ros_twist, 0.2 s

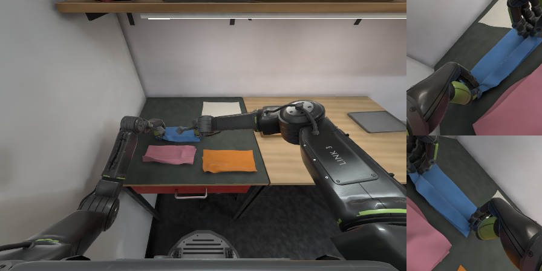R 599 31 850, 8 2 -100, 97 24 8, 0, tips 16 43 123, 22 55 125, 4 53 124, -12 49 122, -28 52 110. L 595 221 849, 7 -2 -100, -97 25 -7, 0, tips 16 -44 122, 21 -59 125, 4 -57 124, -13 -55 122, -28 -56 109. Base. Head 0 49. Camera 103 1 1414, 66 0 -75, 0 -100 0

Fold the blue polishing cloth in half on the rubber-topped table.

right_twist: {linear: {x: 0.019, y: 0.003, z: -0.014}, angular: {x: 0.00, y: 0.00, z: 0.00}}
right_gripper: {position: 0.000}
right_thumb: {thumb_x: 0.000, thumb_y: 0.000, thumb_z: 0.000}
right_index: {index_x: 0.000, index_y: 0.000, index_z: 0.000}
right_middle: {middle_x: 0.000, middle_y: 0.000, middle_z: 0.000}
right_ring: {ring_x: 0.000, ring_y: 0.000, ring_z: 0.000}
right_little: {little_x: 0.000, little_y: 0.000, little_z: 0.000}
left_twist: {linear: {x: 0.018, y: 0.003, z: -0.014}, angular: {x: 0.00, y: 0.00, z: 0.00}}
left_gripper: {position: 0.000}
left_thumb: {thumb_x: 0.000, thumb_y: 0.000, thumb_z: 0.000}
left_index: {index_x: 0.000, index_y: 0.000, index_z: 0.000}
left_middle: {middle_x: 0.000, middle_y: 0.000, middle_z: 0.000}
left_ring: {ring_x: 0.000, ring_y: 0.000, ring_z: 0.000}
left_little: {little_x: 0.000, little_y: 0.000, little_z: 0.000}
cmd_vel: {linear: {x: 0.000, y: 0.000}, angular: {z: 0.00}}
head: {pan: 0.00, tilt: 0.00}
